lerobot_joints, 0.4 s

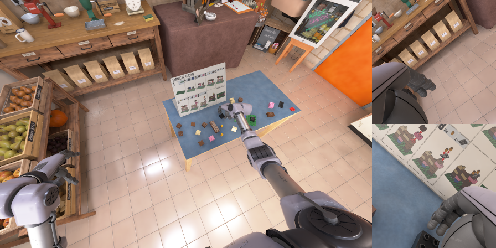R joints 26 25 54 40 -50 -29, 581 -484 28, 0 0 -100, 99 13 0, 41, tips 15 19 124, 23 75 126, 5 75 125, -11 40 66, -27 38 59. L joints 11 36 130 32 -97 22, 470 365 308, 0 0 -100, -100 0 0, 96, tips 15 12 123, 26 -105 124, 5 -106 125, -16 -106 122, -40 -102 103. Torso joints 528. Base. Head -23 62. Camera 219 -25 842, 43 -18 -88, -39 -92 0
{"right_j1.pos": 26.4, "right_j2.pos": 25.0, "right_j3.pos": 54.1, "right_j4.pos": 39.6, "right_j5.pos": -49.7, "right_j6.pos": -28.8, "right_grip.pos": 43, "right_thumb_x.pos": 15.1, "right_thumb_y.pos": 19.1, "right_thumb_z.pos": 124.1, "right_index_x.pos": 23.0, "right_index_y.pos": 75.0, "right_index_z.pos": 125.6, "right_middle_x.pos": 5.0, "right_middle_y.pos": 75.0, "right_middle_z.pos": 124.9, "right_ring_x.pos": -11.3, "right_ring_y.pos": 39.9, "right_ring_z.pos": 66.2, "right_little_x.pos": -27.1, "right_little_y.pos": 37.7, "right_little_z.pos": 59.5, "left_j1.pos": 10.7, "left_j2.pos": 35.5, "left_j3.pos": 129.9, "left_j4.pos": 31.6, "left_j5.pos": -97.3, "left_j6.pos": 22.1, "left_grip.pos": 100, "left_thumb_x.pos": 15.0, "left_thumb_y.pos": 12.0, "left_thumb_z.pos": 123.1, "left_index_x.pos": 25.9, "left_index_y.pos": -105.4, "left_index_z.pos": 124.4, "left_middle_x.pos": 5.0, "left_middle_y.pos": -106.2, "left_middle_z.pos": 125.3, "left_ring_x.pos": -16.1, "left_ring_y.pos": -106.3, "left_ring_z.pos": 121.7, "left_little_x.pos": -39.7, "left_little_y.pos": -102.0, "left_little_z.pos": 103.2, "t1.pos": 528.3, "forward.pos": 0.0, "left.pos": 0.0, "turn_left.pos": 0.0, "pan.pos": -22.9, "tilt.pos": 62.1}

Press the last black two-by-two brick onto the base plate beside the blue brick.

{"right_j1.pos": 27.1, "right_j2.pos": 24.7, "right_j3.pos": 52.1, "right_j4.pos": 40.0, "right_j5.pos": -48.6, "right_j6.pos": -30.1, "right_grip.pos": 42, "right_thumb_x.pos": 15.0, "right_thumb_y.pos": 19.3, "right_thumb_z.pos": 124.1, "right_index_x.pos": 23.4, "right_index_y.pos": 75.6, "right_index_z.pos": 125.6, "right_middle_x.pos": 5.0, "right_middle_y.pos": 75.5, "right_middle_z.pos": 125.3, "right_ring_x.pos": -11.4, "right_ring_y.pos": 40.1, "right_ring_z.pos": 65.5, "right_little_x.pos": -27.1, "right_little_y.pos": 37.7, "right_little_z.pos": 59.5, "left_j1.pos": 10.7, "left_j2.pos": 35.6, "left_j3.pos": 129.9, "left_j4.pos": 31.7, "left_j5.pos": -97.3, "left_j6.pos": 22.1, "left_grip.pos": 100, "left_thumb_x.pos": 15.0, "left_thumb_y.pos": 12.0, "left_thumb_z.pos": 123.1, "left_index_x.pos": 25.9, "left_index_y.pos": -105.4, "left_index_z.pos": 124.4, "left_middle_x.pos": 5.0, "left_middle_y.pos": -106.2, "left_middle_z.pos": 125.3, "left_ring_x.pos": -16.1, "left_ring_y.pos": -106.3, "left_ring_z.pos": 121.7, "left_little_x.pos": -39.7, "left_little_y.pos": -102.0, "left_little_z.pos": 103.2, "t1.pos": 528.3, "forward.pos": 0.0, "left.pos": -0.1, "turn_left.pos": 0.0, "pan.pos": -22.7, "tilt.pos": 62.1}
